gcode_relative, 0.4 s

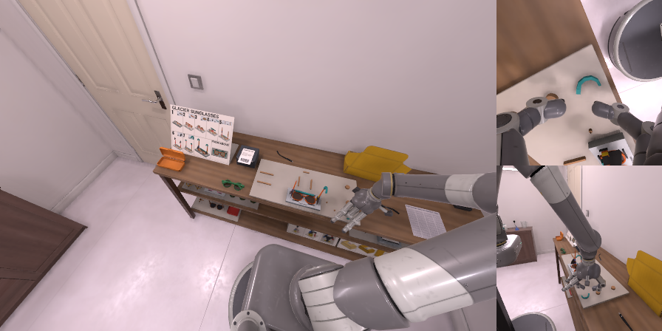R 493 -211 56, 7 7 -100, -87 50 -2, 35, tips 0 -30 158, 30 125 157, 0 28 160, -30 125 157. Base. Camera 12 178 869, 58 18 -80, 30 -96 0

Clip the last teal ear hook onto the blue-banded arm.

G91 G1 X-0.7 Y-1.1 Z-5.0 A0.5 B0.2 C-0.8 S28.6
M100 (thumb) 0.0 5.1 -0.7
M100 (middle) 0.0 -5.1 0.1
